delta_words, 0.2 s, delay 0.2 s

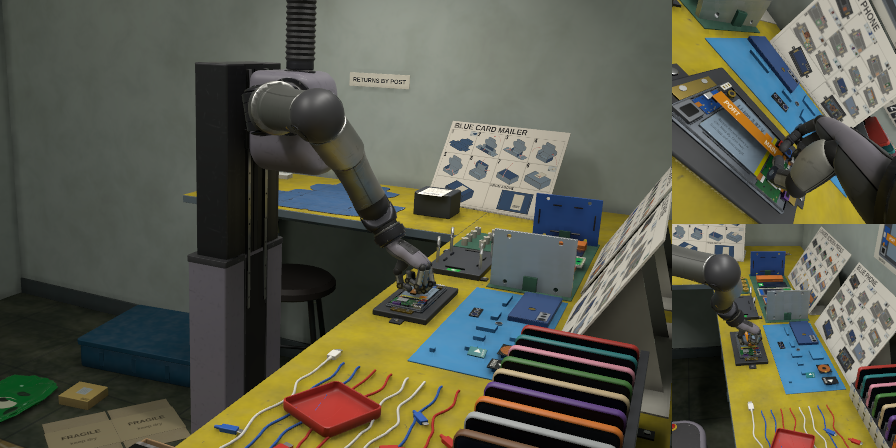R 173 483 1380, 0 100 0, 88 0 -47, 2, tips 15 28 91, 16 48 92, 6 37 56, -8 35 50. Base. Camera 515, 1 24 97, 100 -4 0

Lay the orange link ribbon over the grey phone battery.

R left 2 down 5 tipaway 0 close 2t501504499i500497498m500500501r500499500 B500500500
